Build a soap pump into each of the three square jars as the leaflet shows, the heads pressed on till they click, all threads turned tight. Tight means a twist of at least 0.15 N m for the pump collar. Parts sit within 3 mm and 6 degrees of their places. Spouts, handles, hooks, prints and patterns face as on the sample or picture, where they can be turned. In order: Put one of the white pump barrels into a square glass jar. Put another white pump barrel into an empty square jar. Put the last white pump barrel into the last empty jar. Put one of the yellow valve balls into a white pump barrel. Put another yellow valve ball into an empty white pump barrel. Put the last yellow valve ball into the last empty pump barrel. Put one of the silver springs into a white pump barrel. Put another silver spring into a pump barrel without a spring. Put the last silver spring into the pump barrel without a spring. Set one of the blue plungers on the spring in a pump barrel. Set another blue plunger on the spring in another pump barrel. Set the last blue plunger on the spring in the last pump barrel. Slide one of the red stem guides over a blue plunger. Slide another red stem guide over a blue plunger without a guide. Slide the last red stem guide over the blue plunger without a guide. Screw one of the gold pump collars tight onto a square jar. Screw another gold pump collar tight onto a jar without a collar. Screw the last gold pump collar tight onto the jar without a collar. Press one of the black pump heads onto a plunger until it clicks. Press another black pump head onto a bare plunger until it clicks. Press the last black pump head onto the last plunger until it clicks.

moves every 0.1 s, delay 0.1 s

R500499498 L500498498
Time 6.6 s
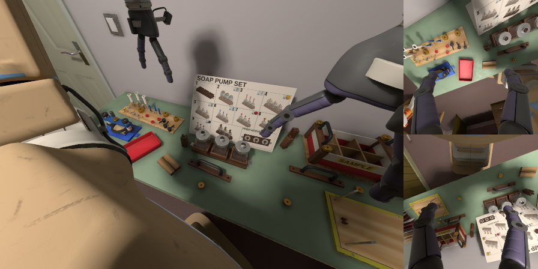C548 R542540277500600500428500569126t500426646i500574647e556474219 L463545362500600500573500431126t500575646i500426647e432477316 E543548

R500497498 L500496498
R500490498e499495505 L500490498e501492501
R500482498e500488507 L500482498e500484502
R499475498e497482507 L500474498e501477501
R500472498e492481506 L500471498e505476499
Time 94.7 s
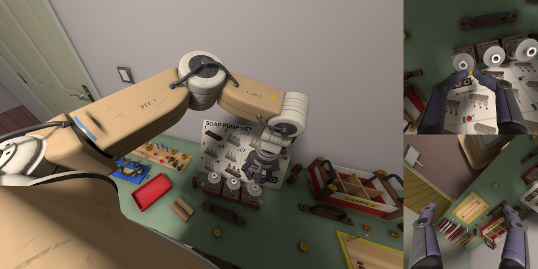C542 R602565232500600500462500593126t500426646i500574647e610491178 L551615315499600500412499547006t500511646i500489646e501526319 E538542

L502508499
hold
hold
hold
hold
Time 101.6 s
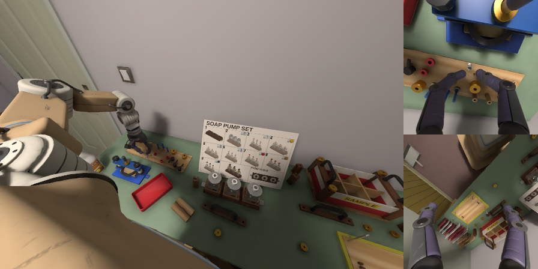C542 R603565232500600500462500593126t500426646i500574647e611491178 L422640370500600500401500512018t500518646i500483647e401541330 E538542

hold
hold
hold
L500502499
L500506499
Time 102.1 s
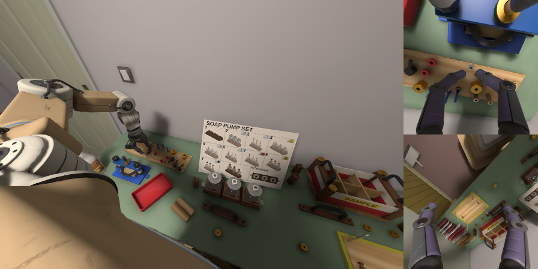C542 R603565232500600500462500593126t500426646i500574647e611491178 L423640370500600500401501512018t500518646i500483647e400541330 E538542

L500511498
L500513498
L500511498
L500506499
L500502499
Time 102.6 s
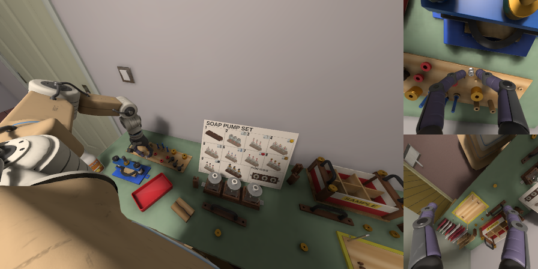C542 R603565232500600500462500593126t500426646i500574647e611491178 L423646370500600500401500512018t500518646i500483647e403542331 E538542

hold
hold
Lt500494500i500505500
hold
Lt500494500i500505500
Lt500494500i500505500
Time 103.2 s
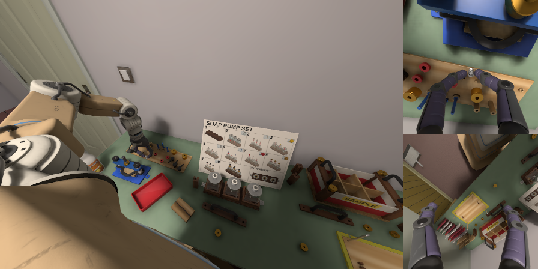C542 R603565232500600500462500593126t500426646i500574647e611491178 L423646370500600500401500512011t500514646i500486647e403542332 E538542

Lt500497499i500504499
Lt500495497i500509496
Lt500492496i500514494
Lt500491496i500514494
hold
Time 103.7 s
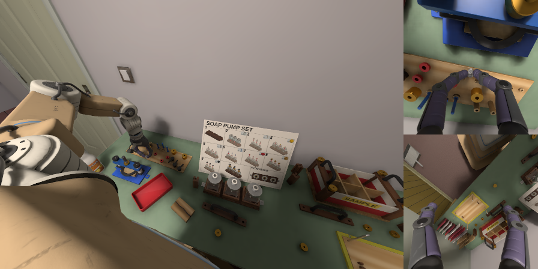C542 R603565232500600500462500593126t500426646i500574647e611491178 L423646370500600500401500512007t500511646i500488647e403542332 E538542

hold
L501492498
L504486497500501500500
L515481492500507501500
L528481486500514501500
L537483482500523500500
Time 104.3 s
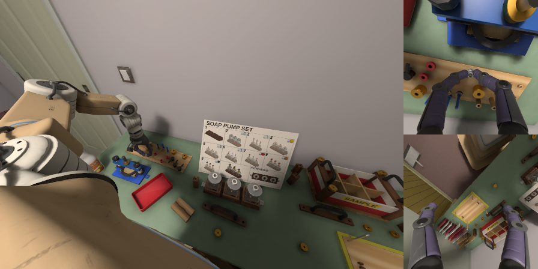C542 R603565232500600500462500593126t500426646i500574647e611491178 L427641368500600500402500519006t500511646i500488647e402541331 E538542

L539486480500529500500
L540487480500535500500
L539487480500538500500
L539488480499542499500
L540488479499546500500
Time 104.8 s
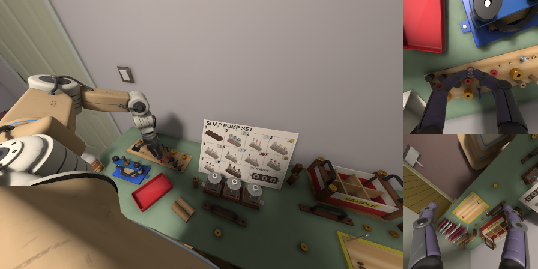C542 R603565232500600500462500593126t500426646i500574647e611491178 L447635358500600501428499569006t500511646i500488647e408539335 E538542

L540488480499548500500
L539488480500548500500
L540488480500550499500
L540487480500551499500e534489512
L538488480499550500500
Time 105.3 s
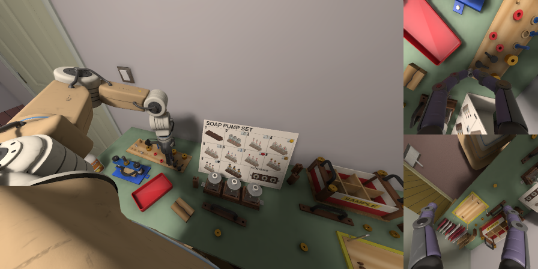C542 R602565232500600500462500593126t500426646i500574647e611491178 L465630349500600500499500600006t500511646i500488647e419536341 E538542

L538488480500550500500
L539488480500549499500
L539488480500547499500
L538488480500544500500
L539488480500541500500e544488500
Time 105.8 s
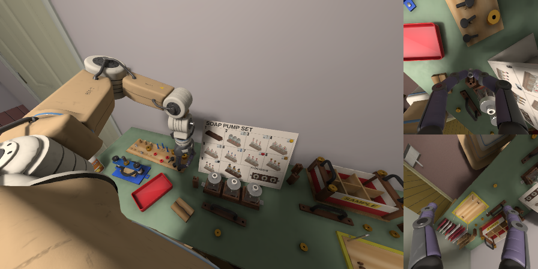C542 R602565232500600500462500593126t500426646i500574647e611491178 L486624339500600500578500563006t500511646i500488647e438531345 E538542

L538488481500537500500e543487497
L538488481500533500500
L537489481499527499500
L535489482499521499500
L527491486500512499500
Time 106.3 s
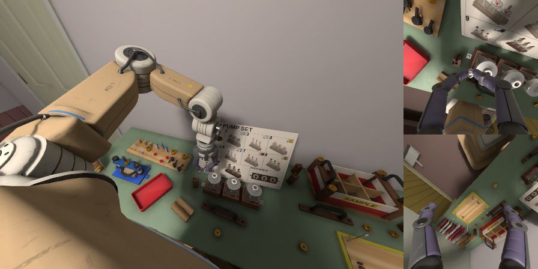C542 R602565232500600500462500593126t500426646i500574647e610491178 L506619329500600500600500503006t500511646i500488647e460526343 E538542

L517494491
L508497496
hold
hold
hold
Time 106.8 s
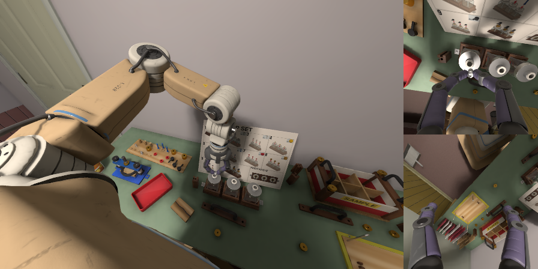C542 R602565232500600500462500593126t500426646i500574647e610491178 L515617325500600500600500493006t500511646i500488647e468524341 E538542

hold
hold
L497499500500501500500
hold
L497499500500500500500
hold
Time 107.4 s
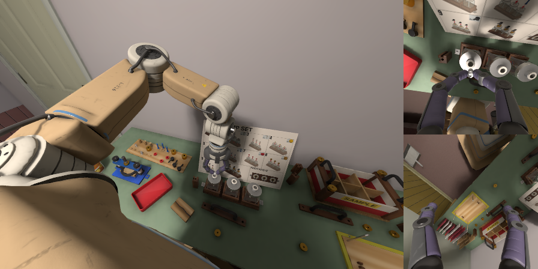C542 R602565232500600500462500593126t500426646i500574647e610491178 L514617325500600500600500492006t500511646i500488647e468524341 E538542

hold
L500502503500500501500
L500505505
L500508504
L499510501
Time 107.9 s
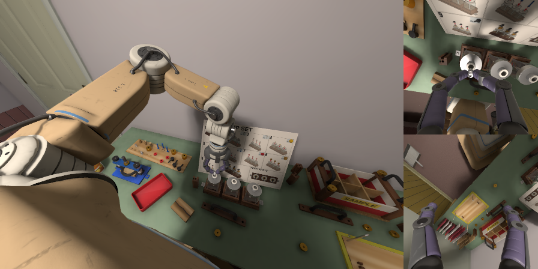C542 R602565232500600500462500593126t500426646i500574647e610491178 L514618327499600499600501492006t500511646i500488647e468525341 E538542

L499511499
L499509499
L499505500
hold
L499499499500500500500
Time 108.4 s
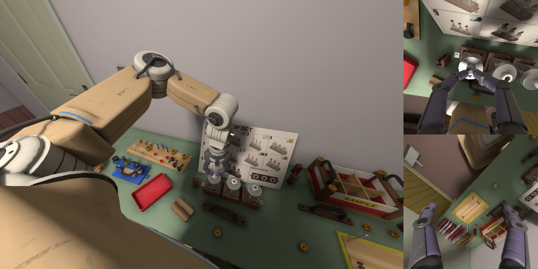C542 R602565232500600500462500593126t500426646i500574647e610491178 L514623327499600500600501492006t500511646i500488647e469529341 E538542

hold
hold
hold
Lt500494498i500509497
Lt500499499i500502499
Lt500502500i500498500
